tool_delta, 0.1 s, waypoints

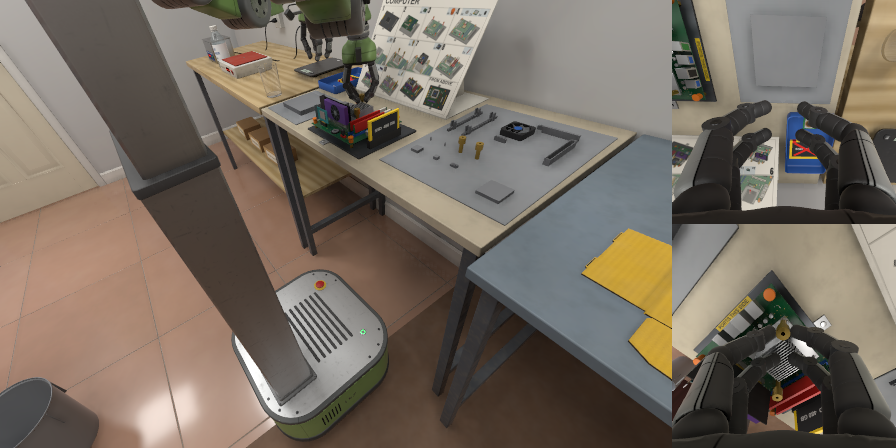R 35 321 911, -1 100 0, 100 1 -8, 15, tips 18 -16 146, 18 15 147, -18 12 147, -18 -12 146. L -90 241 1114, 0 100 0, -56 0 83, 28, tips 18 22 146, 18 -22 147, -18 -23 147, -18 22 146. Base. Camera 1193, -9 66 74, 99 13 0

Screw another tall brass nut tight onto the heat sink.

R500500501500500501498t500502499i500497499m500499499r500502499 L500500500500500499499i500501500m500500500r500499500 B500500500
